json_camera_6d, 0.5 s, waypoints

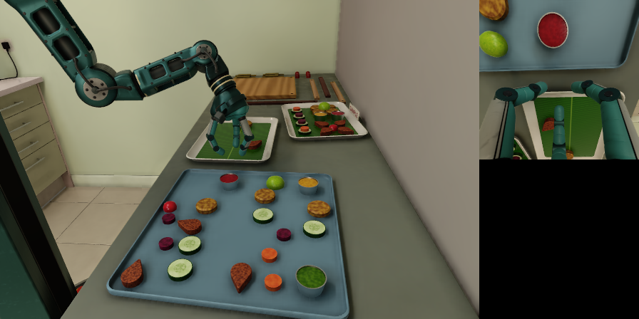R -17 -32 854, 7 88 47, -74 -27 62, 46, tips 0 -31 152, 27 16 152, -27 16 153. Base. Camera 427, -6 -89 -46
{"arm": {"position": [-0.017, -0.032, 0.854], "rotation": [-0.670, 0.387, -0.633, -0.739, -0.269, 0.618], "gripper": 0.046, "thumb": [0.000, -0.031, 0.152], "index": [0.027, 0.016, 0.152], "middle": [-0.027, 0.016, 0.153]}, "base": [0.000, 0.000, 0.000]}

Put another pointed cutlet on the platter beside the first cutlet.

{"arm": {"position": [-0.081, 0.036, 0.732], "rotation": [-0.976, 0.153, -0.158, -0.210, -0.436, 0.875], "gripper": 0.046, "thumb": [0.000, -0.031, 0.152], "index": [0.027, 0.016, 0.152], "middle": [-0.027, 0.016, 0.153]}, "base": [0.000, 0.000, 0.000]}
